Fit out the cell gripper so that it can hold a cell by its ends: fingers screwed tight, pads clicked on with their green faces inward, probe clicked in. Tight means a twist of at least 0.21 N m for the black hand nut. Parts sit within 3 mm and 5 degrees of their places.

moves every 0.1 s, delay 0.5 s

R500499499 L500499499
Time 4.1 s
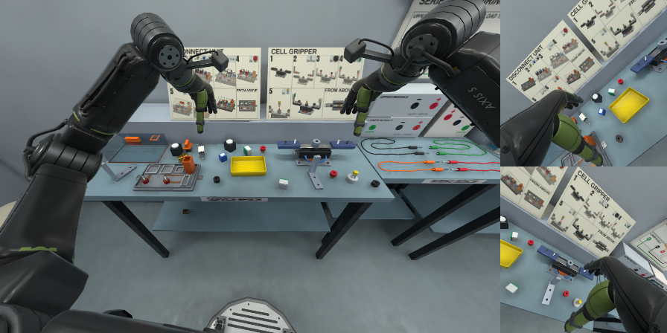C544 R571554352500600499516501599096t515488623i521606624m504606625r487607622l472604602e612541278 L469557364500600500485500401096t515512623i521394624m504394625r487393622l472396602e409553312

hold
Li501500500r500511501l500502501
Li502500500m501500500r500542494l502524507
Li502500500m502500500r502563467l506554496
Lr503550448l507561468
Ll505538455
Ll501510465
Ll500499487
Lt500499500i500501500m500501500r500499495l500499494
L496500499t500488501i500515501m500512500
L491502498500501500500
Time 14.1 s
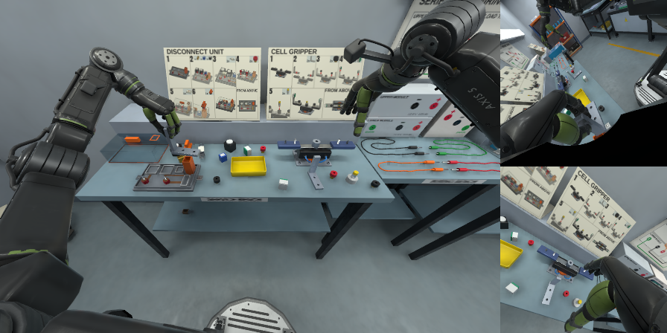C544 R570554352500600500516500599096t515488623i521606624m504606625r487607622l472604602e612541278 L435572367506600497401507513006t515463624i524442625m506442626r490457556l478458551e404555308

Lt504476490 B505489502
B509481503
B512474504
B516467506
B519460507
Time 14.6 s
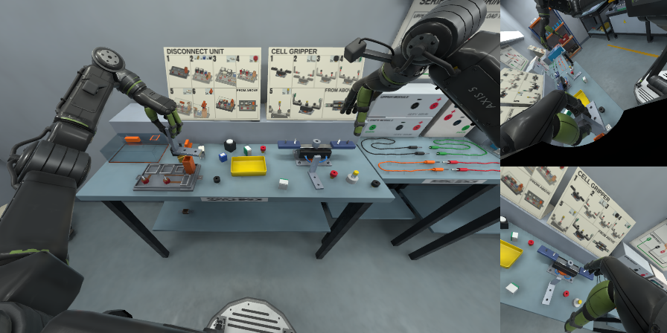C544 R571553352500600500516500599096t515488623i521606624m504606625r487607622l472604602e613541278 L436572367507600496401507513006t515463624i524442625m506442626r490457556l478458551e405555308

B522454508
B524450509
B526446509
B528441510
B528439510
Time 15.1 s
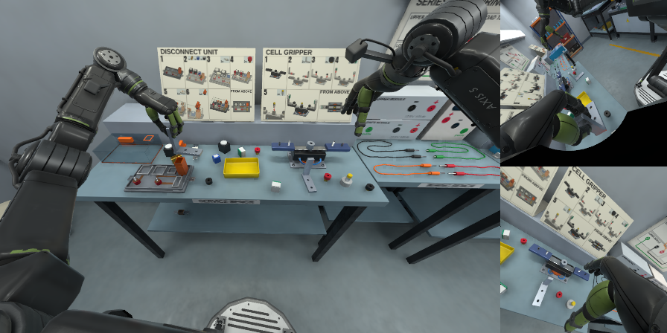C544 R571553352500600499516500599096t515488623i521606624m504606625r487607622l472604602e613541278 L436572368507600497401507513006t515463624i524442625m506442626r490457556l478458551e405555309

B529437511
B530437511
B530437511
B529439510
B528441510
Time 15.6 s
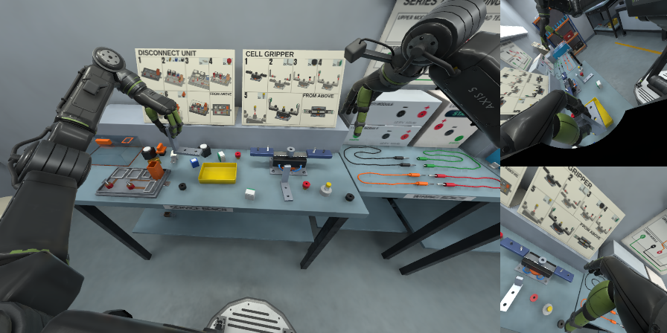C544 R571553352500600499516500599096t515488623i521606624m504606625r487607622l472604602e616541279 L436572368507600496401507513006t515463624i524442625m506442626r490457556l478458551e408555309

B527444510
B525448509
B522454508
B519460507
B516465506
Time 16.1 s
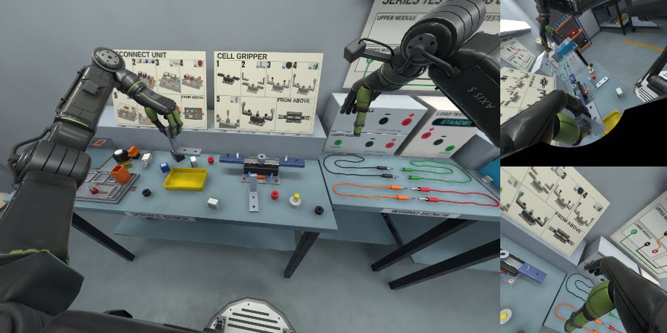C544 R570554352500600499516501599096t515488623i521606624m504606625r487607622l472604602e615541279 L435572367506600496401507513006t515463624i524442625m506442626r490457556l478458551e407555309

Li497515494m499513493 B513471505
B510479504
B507487502
hold
hold
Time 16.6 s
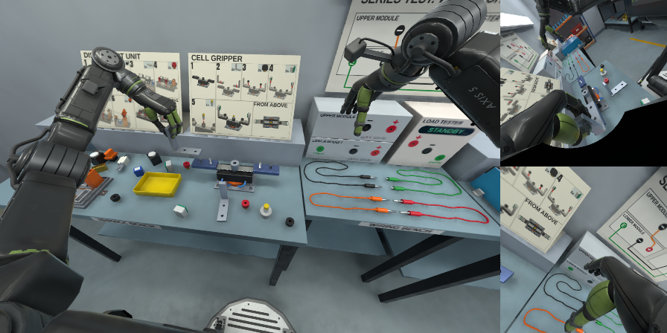C544 R570554351500600499516501599096t515488623i521606624m504606625r487607622l472604602e612541277 L435572367506600496401507513006t515463624i524442625m506442626r490457556l478458551e403555308

hold
hold
hold
hold
L502502499
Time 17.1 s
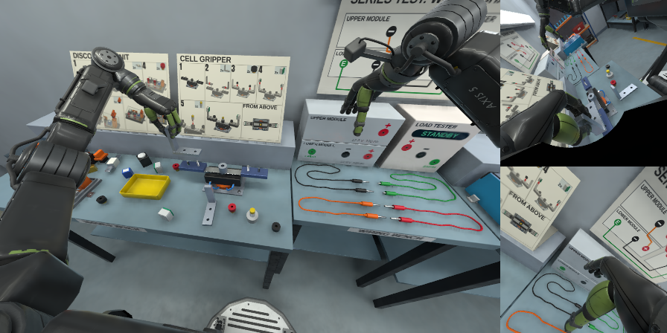C544 R570553351500600499516501599096t515488623i521606624m504606625r487607622l472604602e612541278 L435572367506600496401507513006t515463624i525443625m506442625r490457556l478458551e403555308

L502506498
L502509498
R500498498 L502509499
L502509499500500501500
L502507499
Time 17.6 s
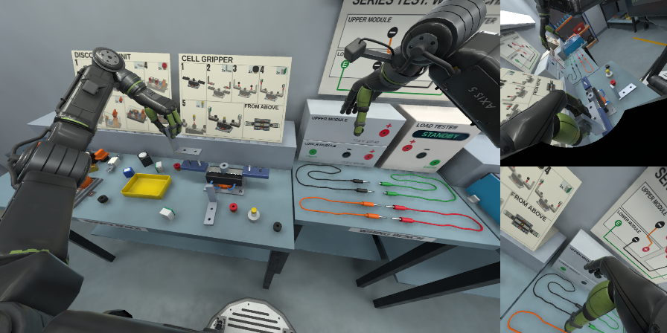C544 R571553352500600499516501599096t515488623i521606624m504606625r487607622l472604602e612541278 L436572367506600496401507513006t515463624i525443625m506442625r490457556l478458551e404555308

hold
L501500498i496516493
hold
hold
hold
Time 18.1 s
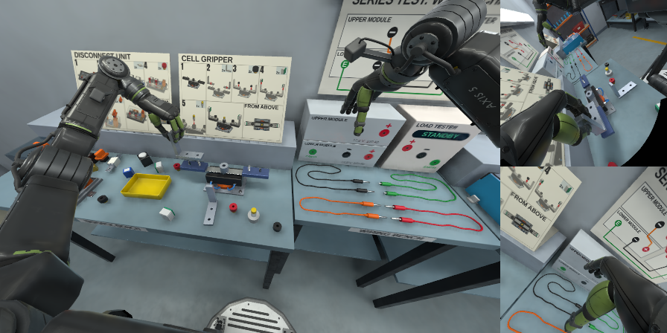C544 R571553352500600499516500599096t515488623i521606624m504606625r487607622l472604602e612541278 L436578368506600496401506513006t515463624i525443625m506442625r490457556l478458551e404558308

hold
L500499499501500499500
L499500498
L498502498501500499500
L497502498501500498500
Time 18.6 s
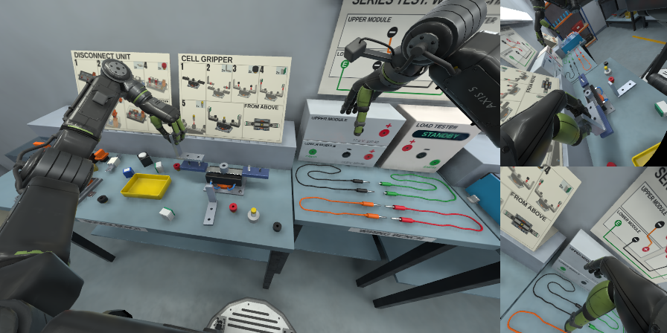C544 R571553352500600499516500599096t515488623i521606624m504606625r487607622l472604602e612541278 L437578367505600496401506513006t515463624i524442625m506442625r490457556l478458551e404558308

L498503498
L500503498
L501503499
L500503499
L501503498
L501503498
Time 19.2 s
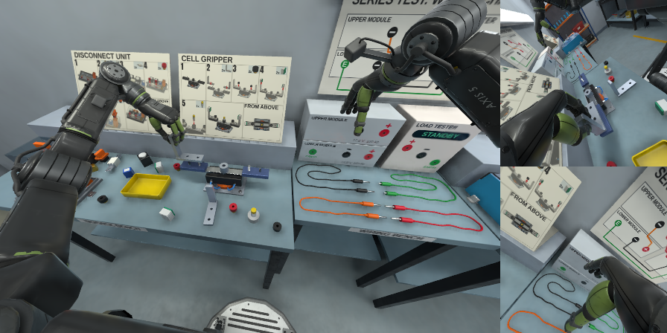C544 R571553352500600499516500599096t515488623i521606624m504606625r487607622l472604602e612541278 L435580367508600498401508513006t515463624i524442625m506442625r490457556l478458551e402560306

L500503498
L500503499
L501503499
L501503498
L501503498t503477491
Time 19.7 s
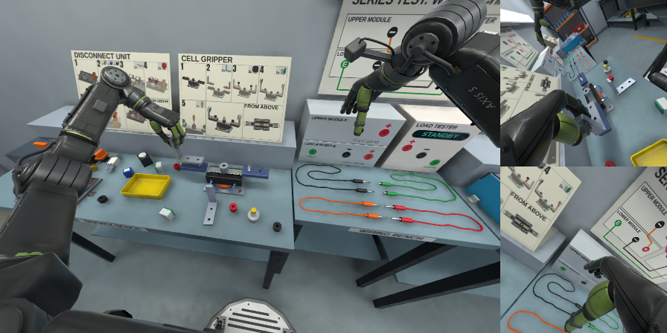C544 R571553352500600499516500599096t515488623i521606624m504606625r487607622l472604602e612541278 L435583367508600498401508513006t515463624i524443625m506442625r490457556l478458551e402561306

L501503499
L500503499
L500503498
L500502498
hold
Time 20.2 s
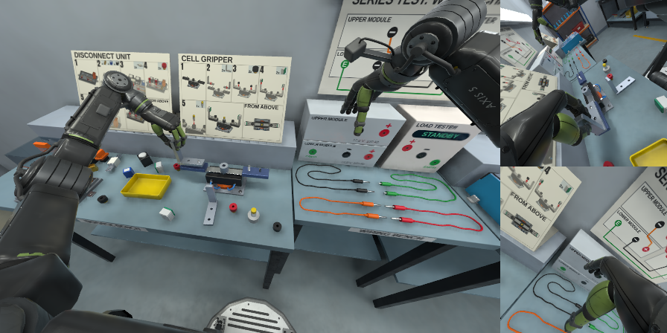C544 R571553352500600499516500599096t515488623i521606624m504606625r487607622l472604602e612541278 L435585367508600498401508513006t515463624i524443625m506442625r490457556l478458551e401563306

L500498499
hold
hold
hold
hold
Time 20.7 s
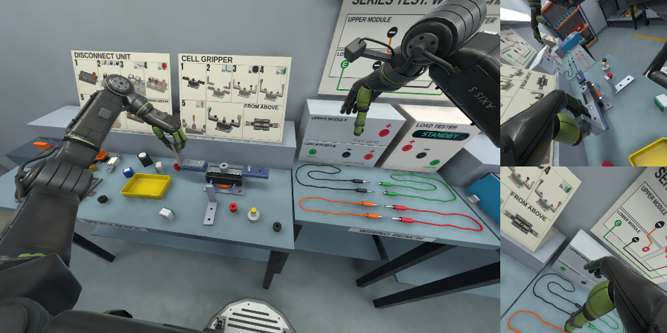C544 R571553352500600500516500599096t515488623i521606624m504606625r487607622l472604602e612541278 L435587367508600498401508513006t515464624i524443625m506442625r490457556l478458551e401563305

hold
Lt502487496i498508497m500506497
L501498499t501500500i500501500m500501500
L501497499t500502500i500498500m500498500
L501496498t500504500i500496500m500496500
L501494498t500508500i500491500m500491500r500501502l500501501
L500490498i500491500m500492500r500504503l501503503
L501482498500499500500i500495500m500495500r500502506l500502505
L502473498500497500500t500504500i500496500m500497500r500501504l500501503
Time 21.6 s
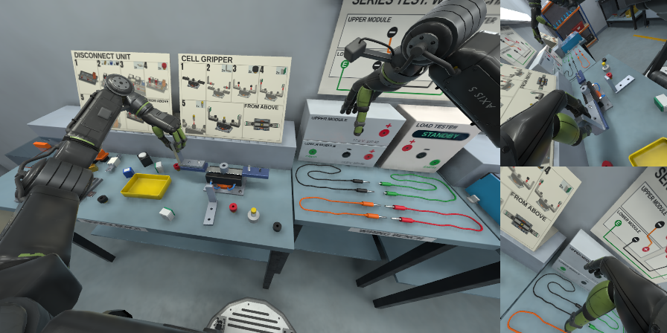C544 R571553352500600499516500599096t515488623i521606624m504606625r487607622l472604602e612541278 L435587368508600498401508513010t515466625i524442625m506441626r490457556l478458551e402563306

L505463495500492500500i500497500m500497500r500500503l500500502
L509454492500486501500r500500502l500499503
L512446488500480501500r500500502
L515443486500475501500r500500502
L516446484500472502500r500500502l501500501e488481491
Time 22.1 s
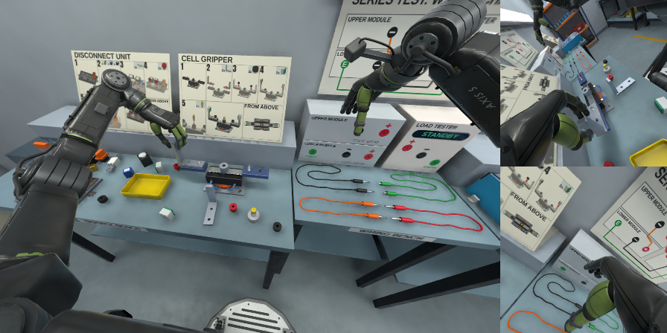C544 R571553352500600499516500599096t515488623i521606624m504606625r487607622l472604602e612541278 L436579367508600498401508511027t515474624i524432625m506432626r490460561l478461555e402560306

L517456484500471502500r500500502e490483492
L518478482500471501500r500500502
L520503481499471501500l500501501
L521529480499471501500
L521546479499471501500
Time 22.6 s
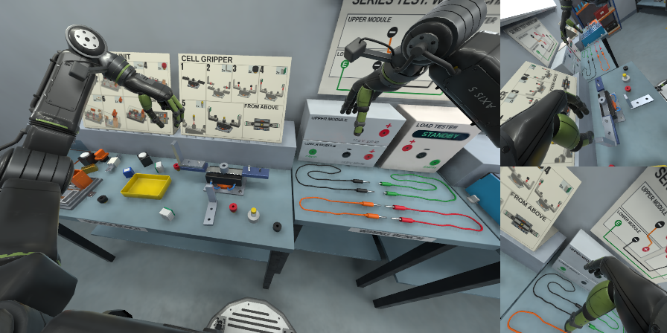C544 R571553352500600499516500599096t515488623i521606624m504606625r487607622l472604602e612541278 L441554362506600501403506477031t514476624i524430625m506429626r490460564l478460558e396552303

L522553478499472500500
L523555478499472500500
L523555478499471501500
L523553479499472501500
L521549481499474500500
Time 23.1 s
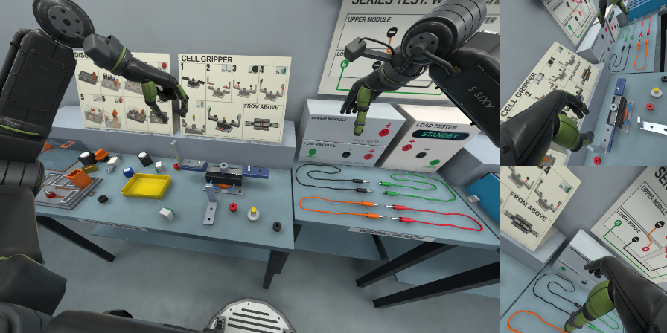C544 R571553352500600499516501599096t515488623i521606624m504606625r487607622l472604602e612541278 L451554353502600503429503430032t514476624i524430625m506429626r490460566l478461559e388555295

L517541483499478500500
L511528488499485500500
L507516493499491500500
L503507496499495501500
hold
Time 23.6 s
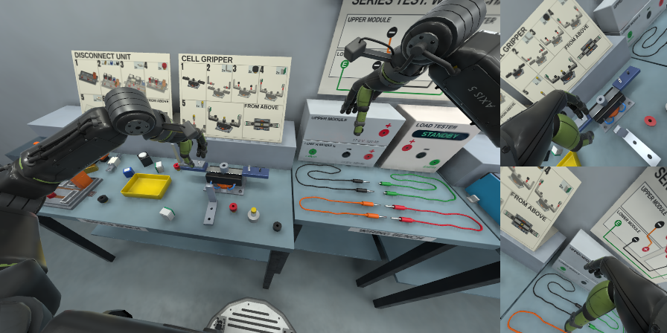C544 R571553352500600499516500599096t515488623i521606624m504606625r487607622l472604602e612541278 L463585342500600501474501403032t514476624i524430625m506429626r490460566l478461559e389565295

hold
L500499499
hold
hold
L499500499
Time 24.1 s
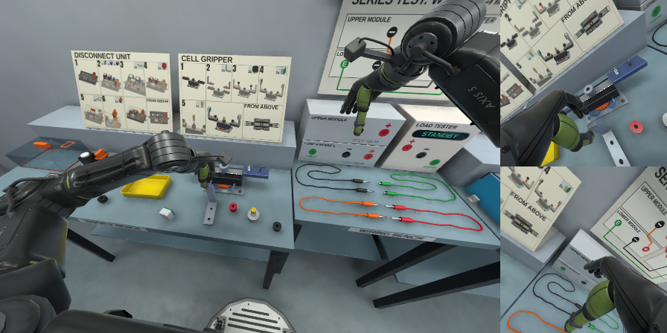C544 R571553352500600499516500599096t515488623i521606624m504606625r487607622l472604602e612541278 L467596338499600500496500400032t514476624i524430625m506429626r490460566l478461559e394570298

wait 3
L500502499t501497499i500501500m500502499
L500507499501500499500t501488497i499505499m500506498r500500498l501500499
L499514499501499499500t501496500i500501500m500502500r499500500l501500500e496503495
L499519499t501489498i499505499m500505499r500500498l500500498
L500520499t500504502i500501501m500501501r500500501l500500501
L500519499t500496499i500504499m500504499r500499500l500499500
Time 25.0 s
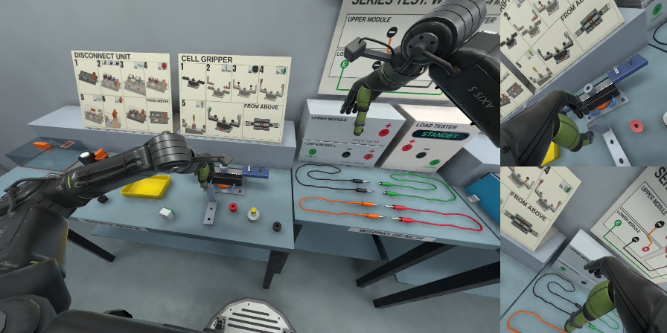C544 R571553352500600499516500599096t515488623i521606624m504606625r487607622l472604602e612541278 L467597338499600500495500400031t514476624i524430625m506429626r490460566l478461559e394570298

L500513499t501488496i500507498m500507498r500499498l500499498
L500506499t499504501i501499501m500499501r500500501l500500501
L500502499t499509502i501497501l500501501
Lt499511503m500495502l500500501
Lt500504501i500499500m500498500l501500500
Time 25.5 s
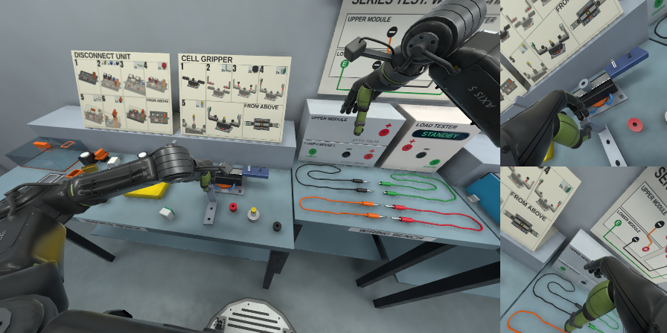C544 R571553352500600499516500599096t515488623i521606624m504606625r487607622l472604602e612541278 L467606338500600500496500400018t516468624i523434625m506435625r490460565l479461559e392573295

Lt500494500i500504500m500505500
Lt500492500
Lt500493500i500505500m500505500
Lt500494499i500504500m500506499
Lt500494499i500505500
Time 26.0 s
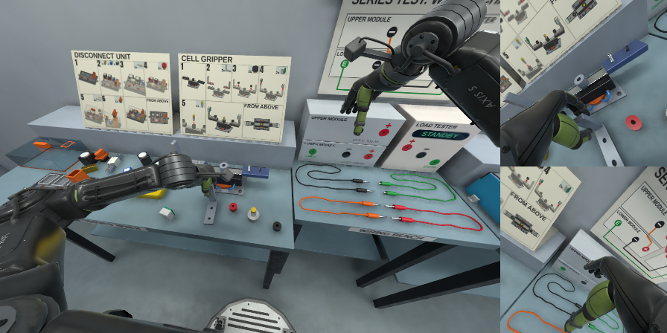C544 R571553352500600500516500599096t515488623i521606624m504606625r487607622l472604602e612541278 L467609338500600500496500400024t515473625i524435625m506434626r490460566l478461559e392574294

Lt500499500i500503500m500501500
Lt501490497i499504499m500504498r500500499
Lt502480492i498508497m499509496r500500497l500500498
Lt503472488i497512495m499513494
Lr500500497l501500497
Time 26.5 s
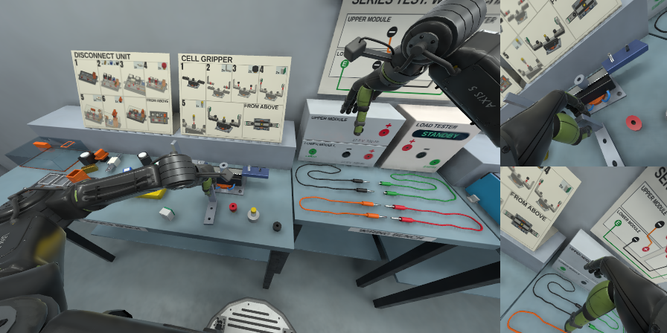C544 R571553352500600499516500599096t515488623i521606624m504606625r487607622l472604602e612541278 L467609338500600501496501400010t515465625i524440625m506440626r490460566l479461559e392574294

L500498499i498513495m499513494r500500497
L500494499i498513495r500500497l501500498
L500490499r500500497l500500498
L500484499
L500479499r500500497l500500498
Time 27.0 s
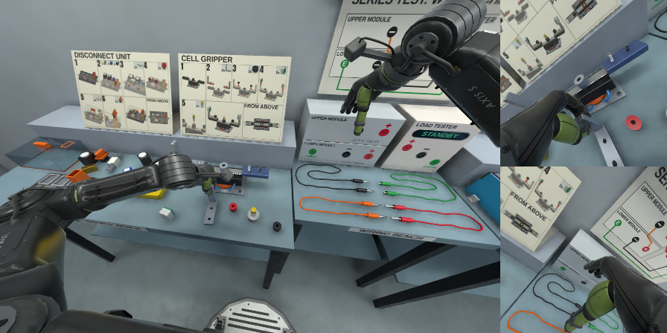C544 R571553352500600499516500599096t515488623i521606624m504606625r487607622l472604602e612541278 L467609338500600501496501400006t515463624i523441625m506441625r490460563l479461557e392574294

L501481499
L501487499
L500493499r499499499l500499499
hold
hold
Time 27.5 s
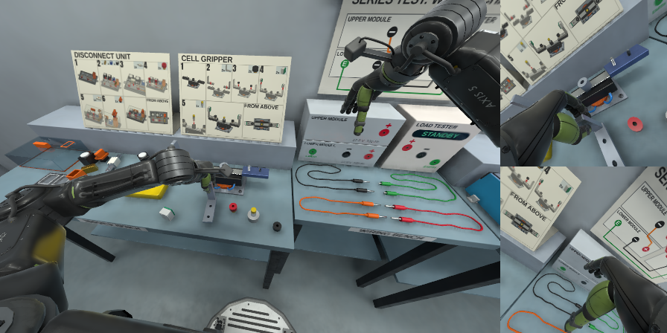C544 R571553352500600499516500599096t515488623i521606624m504606625r487607622l472604602e612541278 L467603338500600501496501400006t515463624i524442625m505442625r491460559l479461554e392572295

Lr500499499l500499499
L501498499
L502495500500503500500
L504490501500507500500r500498499l500499499
L508483502500513500500
L513476503500519499500
L518473506500524499500
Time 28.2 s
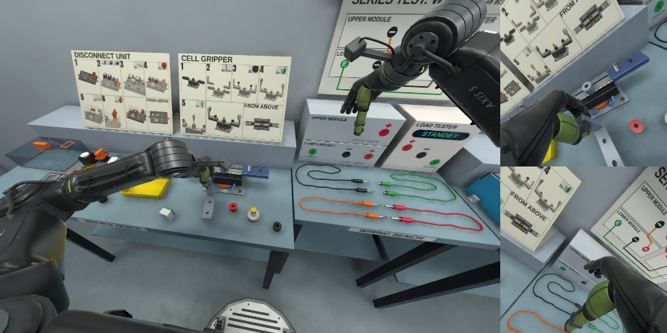C544 R571553352500600499516500599096t515488623i521606624m504606625r487607622l472604602e612541278 L467600338500600501496501400006t515463624i524442625m505442625r490459557l478459552e393571297

L524473508500528500500
L529477509500529500500e516491516
L533482510500529500500e520493518
L535484511500529499500
L536485511500529499500
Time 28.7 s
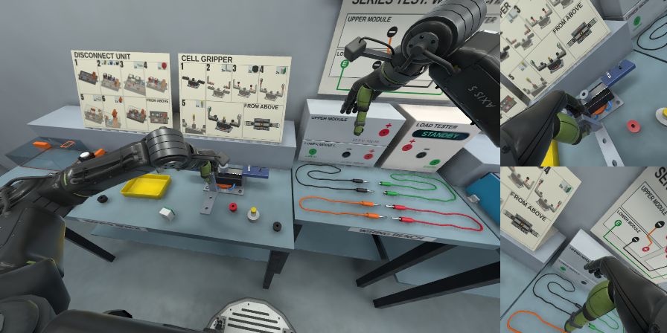C544 R571553352500600499516500599096t515488623i521606624m504606625r487607622l472604602e612541278 L471592339500600500473500404006t515463624i524442625m505442625r490457556l478458551e394567299

L535486511500529500500
L535486511500529500500
L536485511501528499500
L535486511501528499500
L532491510501528500500
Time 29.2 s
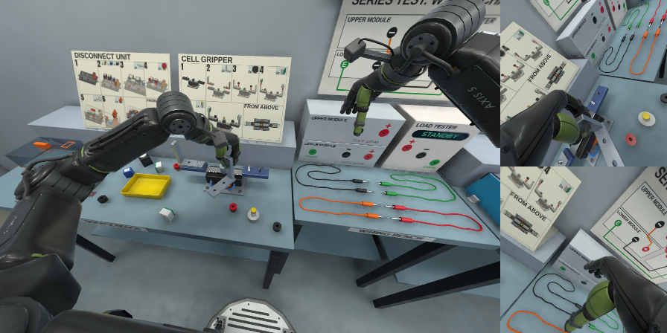C544 R571553352500600499516500599096t515488623i521606624m504606625r487607622l472604602e612541278 L488582345500600499426500432006t515463624i524442625m505442625r490457556l478458551e406564308

L529496509501527500500
L522502507500524500500
L516506505500519499500
L508507502501513499500
L502506500501507500500
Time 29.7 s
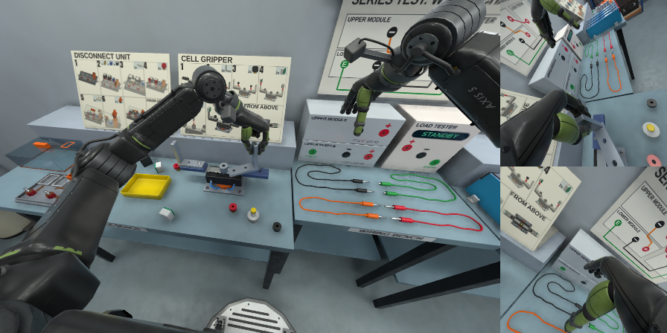C544 R571553352500600499516500599096t515488623i521606624m504606625r487607622l472604602e612541278 L508575351500600499402500480006t515463624i524442625m505442625r490457556l478458551e428560318

L500503499501503500500
hold
hold
hold
hold
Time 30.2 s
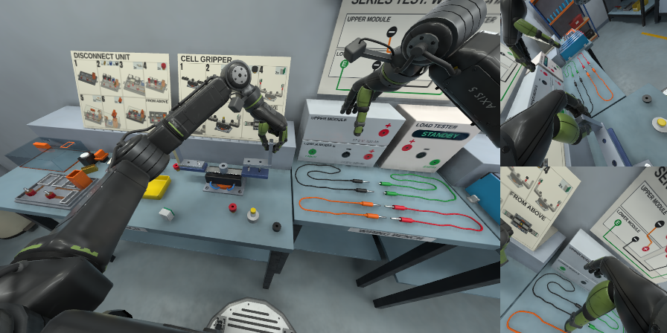C544 R570553352500600499516500599096t515488623i521606624m504606625r487607622l472604602e612541278 L517578354500600500401500516006t515463624i524442625m505442625r490457556l478458551e440560320

L498498499
L497498499
Lt502474489
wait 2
L499499499500500501500
L499501499499500501500
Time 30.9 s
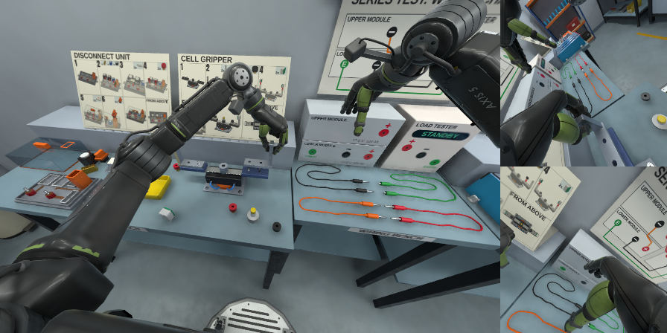C544 R570553352500600499516500599096t515488623i521606624m504606625r487607622l472604602e612541278 L517578355500600500402500518006t515463624i524442625m505442625r490457556l478458551e440560320

L500503499499500501500
L500504499
L499503500500500501500
L498503499
L499503499
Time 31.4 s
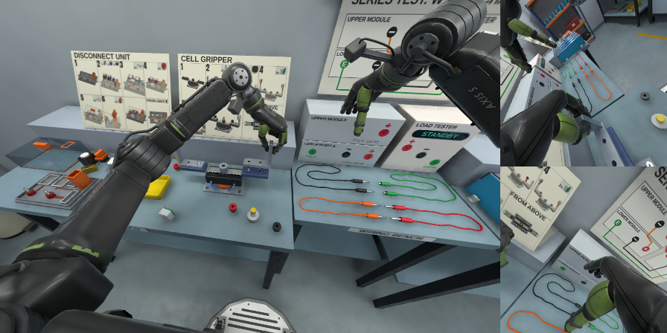C544 R570553352500600500516500599096t515488623i521606624m504606625r487607622l472604602e612541278 L517579355499600499402499518006t514463624i524442625m505442625r490457556l478458551e441560320

L499504499
L499504499
L499498499i497514494
L497497499
hold
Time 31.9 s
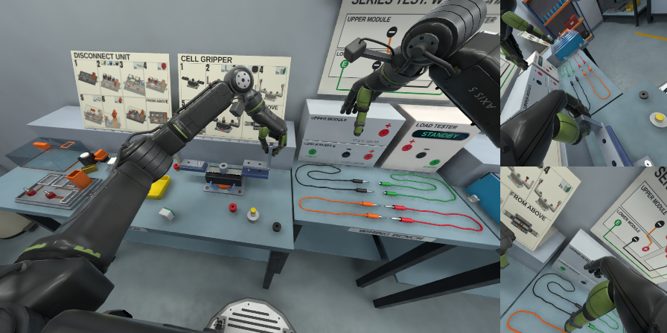C544 R570553352500600499516500599096t515488623i521606624m504606625r487607622l472604602e612541278 L517581355498600499402498518006t514463624i524442625m505442625r490457556l478458551e441561320

hold
hold
L500498499
hold
L499496499
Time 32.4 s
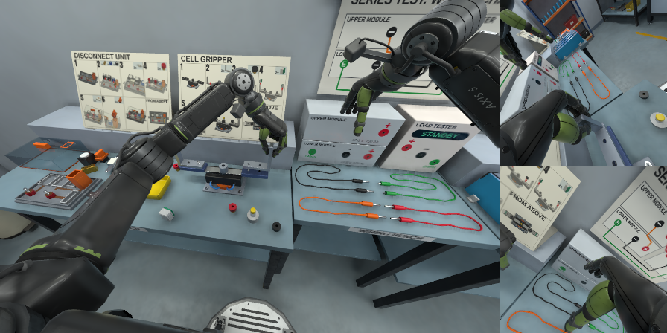C544 R570553352500600499516501599096t515488623i521606624m504606625r487607622l472604602e612541278 L517582355498600499402498518006t514463624i523442625m505442625r490457556l478458551e441561320

L498494499
L499492499
L499492499
hold
hold
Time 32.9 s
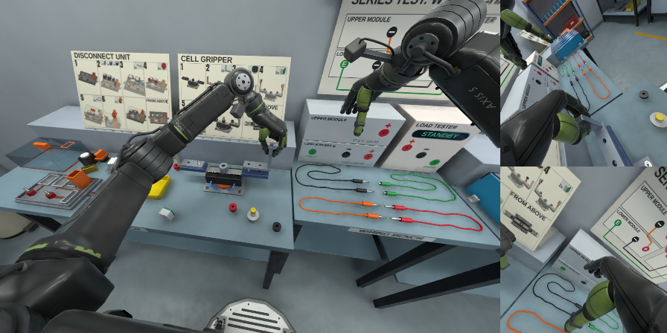C544 R570553352500600500516500599096t515488623i521606624m504606625r487607622l472604602e612541278 L517581355498600499402498518006t514463624i523442625m505442625r490457556l478458551e441561320

hold
L499499498
L499500498500499499500
L499501498501498499500
L498502498
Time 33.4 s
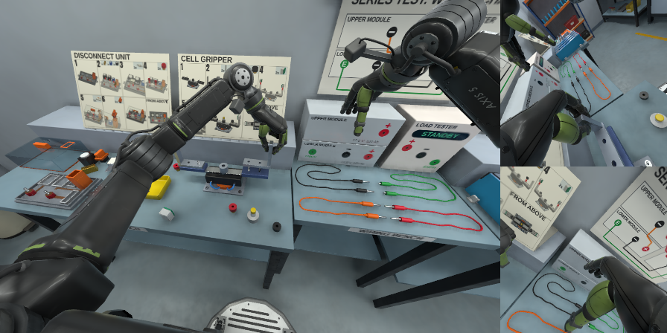C544 R570553352500600500516500599096t515488623i521606624m504606625r487607622l472604602e612541278 L517579355498600499402498518006t514463624i523442625m505442625r490457556l478458551e441560320

L498502498501499499500
L499503499
L499503499
L499503499
L499503499
L499503499
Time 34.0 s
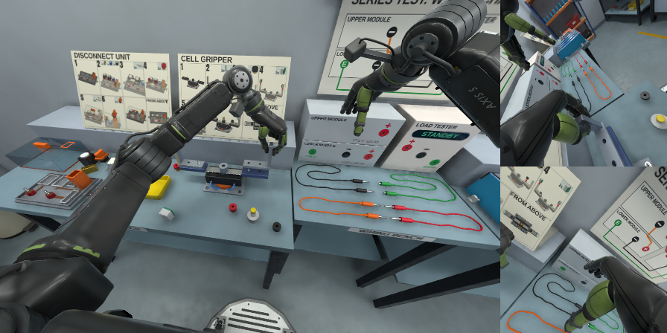C544 R570553352500600500516500599096t515488623i521606624m504606625r487607622l472604602e612541278 L517581355500600500401500515006t514463624i523442625m505442625r490457556l478458551e440562320

L499503498
L499504498
L499504499
L499503499
L499503499
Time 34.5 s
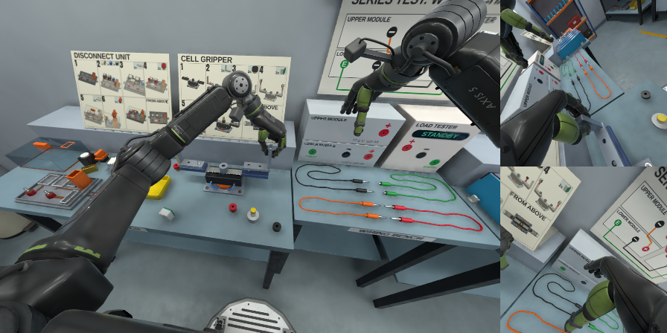C544 R570553352500600499516500599096t515488623i521606624m504606625r487607622l472604602e612541278 L517583355500600500401500515006t514463624i523442625m505442625r490457556l478458551e439563319

L499504499
L499503499
L499503499
L499502499
L499498499
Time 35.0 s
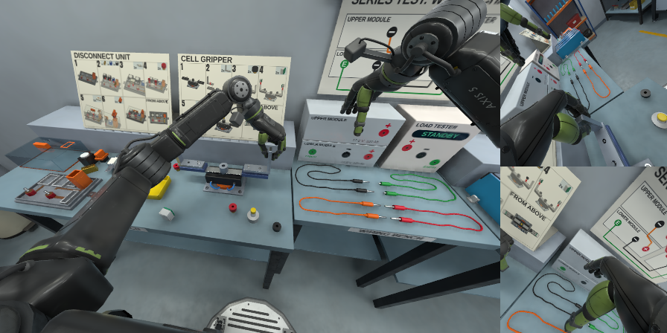C544 R570553352500600500516500599096t515488623i521606624m504606625r487607622l472604602e612541278 L517586355500600500401500515006t514463624i523442625m505442625r490457556l478458551e439565319

hold
hold
hold
hold
hold
